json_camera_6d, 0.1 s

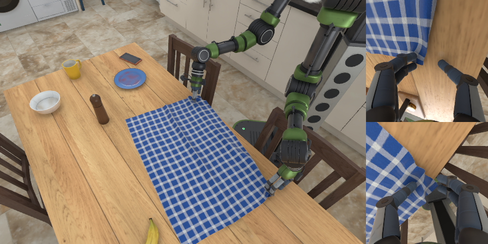R 69 -143 1233, 2 53 85, 24 -83 51, 41, tips 0 -30 146, 12 28 147, -12 28 146. L 364 261 893, -23 78 58, 87 -11 49, 42, tips 0 31 146, 12 -28 146, -12 -28 146. Camera 1640, 0 -64 -77
{"right": {"position": [0.069, -0.143, 1.233], "rotation": [-0.971, -0.194, 0.139, 0.238, -0.827, 0.508], "gripper": 0.041, "thumb": [0.000, -0.030, 0.146], "index": [0.012, 0.028, 0.147], "middle": [-0.012, 0.028, 0.146]}, "left": {"position": [0.364, 0.261, 0.893], "rotation": [-0.440, -0.618, 0.651, 0.867, -0.105, 0.487], "gripper": 0.042, "thumb": [0.000, 0.031, 0.146], "index": [0.012, -0.028, 0.146], "middle": [-0.012, -0.028, 0.146]}}

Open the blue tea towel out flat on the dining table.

{"right": {"position": [0.068, -0.156, 1.209], "rotation": [-0.972, -0.193, 0.134, 0.235, -0.827, 0.511], "gripper": 0.040, "thumb": [0.000, -0.029, 0.146], "index": [0.012, 0.028, 0.147], "middle": [-0.012, 0.028, 0.146]}, "left": {"position": [0.357, 0.250, 0.872], "rotation": [-0.473, -0.605, 0.641, 0.827, -0.056, 0.559], "gripper": 0.050, "thumb": [0.000, 0.039, 0.147], "index": [0.012, -0.028, 0.146], "middle": [-0.012, -0.029, 0.147]}}
